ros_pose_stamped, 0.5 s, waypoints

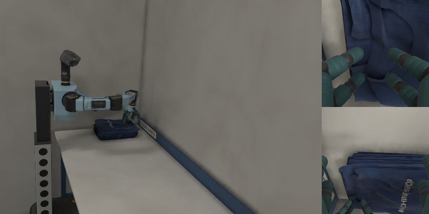R 558 -6 1011, 6 19 -98, -100 -3 -7, 112, tips 18 -66 131, 19 66 131, -19 66 131, -19 -66 131. L 617 215 936, 9 1 -100, -100 -3 -9, 28, tips 18 22 131, 19 -22 131, -19 -22 131, -19 21 131. Base. Camera -146 -2070 1750, 40 87 -27, 91 -40 9
right_pose: {position: {x: 0.5576, y: -0.0060, z: 1.0106}, orientation: {x: -0.716, y: 0.690, z: 0.046, w: 0.091}}
right_gripper: {position: 0.1117}
right_thumb: {thumb_x: 0.0181, thumb_y: -0.0657, thumb_z: 0.1311}
right_index: {index_x: 0.0186, index_y: 0.0658, index_z: 0.1313}
right_middle: {middle_x: -0.0186, middle_y: 0.0657, middle_z: 0.1308}
right_ring: {ring_x: -0.0186, ring_y: -0.0656, ring_z: 0.1314}
left_pose: {position: {x: 0.6174, y: 0.2149, z: 0.9357}, orientation: {x: -0.718, y: 0.694, z: -0.030, w: 0.034}}
left_gripper: {position: 0.0277}
left_thumb: {thumb_x: 0.0185, thumb_y: 0.0220, thumb_z: 0.1310}
left_index: {index_x: 0.0186, index_y: -0.0219, index_z: 0.1313}
left_middle: {middle_x: -0.0186, middle_y: -0.0218, middle_z: 0.1310}
left_ring: {ring_x: -0.0186, ring_y: 0.0211, ring_z: 0.1311}
base: {forward: 0.0000, left: 0.0000, turn_left: 0.000}

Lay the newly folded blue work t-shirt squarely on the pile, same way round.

right_pose: {position: {x: 0.5577, y: -0.0059, z: 1.0107}, orientation: {x: -0.716, y: 0.691, z: 0.046, w: 0.091}}
right_thumb: {thumb_x: 0.0181, thumb_y: -0.0658, thumb_z: 0.1310}
left_pose: {position: {x: 0.6233, y: 0.2274, z: 0.8793}, orientation: {x: -0.678, y: 0.735, z: -0.012, w: 0.013}}
left_gripper: {position: 0.0294}
left_thumb: {thumb_x: 0.0185, thumb_y: 0.0226, thumb_z: 0.1310}
left_index: {index_x: 0.0186, index_y: -0.0225, index_z: 0.1314}
left_middle: {middle_x: -0.0186, middle_y: -0.0222, middle_z: 0.1316}
left_ring: {ring_x: -0.0186, ring_y: 0.0228, ring_z: 0.1310}
